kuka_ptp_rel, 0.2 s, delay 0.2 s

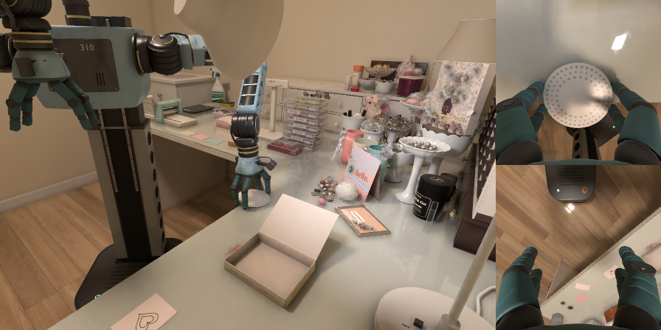R joints 102 5 -84 86 101 -98 -7, 406 63 287, 0 0 -100, 0 100 0, 112, tips 19 -66 131, 19 66 131, -19 66 131, -19 -66 131. L joints 63 108 -104 120 -114 48 -23, 274 488 11, 10 9 -99, 71 -71 0, 96, tips 18 56 132, 19 -56 131, -19 -53 130, -19 52 130. Torso joints 675. Camera 981 390 435, -91 10 -41, 11 99 1

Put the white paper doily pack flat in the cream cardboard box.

R: PTP_REL {A1 0.01, A2 0.06, A3 0.02, A4 0.13, A5 0.01, A6 0.01, A7 0.07}
L: PTP_REL {A1 0.74, A2 -3.49, A3 1.30, A4 -7.24, A5 10.11, A6 6.10, A7 -7.95}
L: GRIP(95.1)
L: SET_thumb({thumb_x 2.5, thumb_y -0.5, thumb_z -1.0})
